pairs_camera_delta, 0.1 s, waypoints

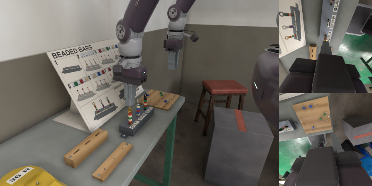R 153 -125 859, -1 92 40, 46 -35 81, 40. L -31 28 622, -2 91 41, 88 21 -43, 0. Base. Camera 389, 1 -92 -40

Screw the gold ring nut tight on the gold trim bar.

R: position x=+0 y=+0 z=+1 | L: position x=-1 y=-13 z=-6 rotation rx=+0.0 ry=-8.4 rz=-3.8 grip=+42 | base forward=+0 left=+1 turn_left=+0.0
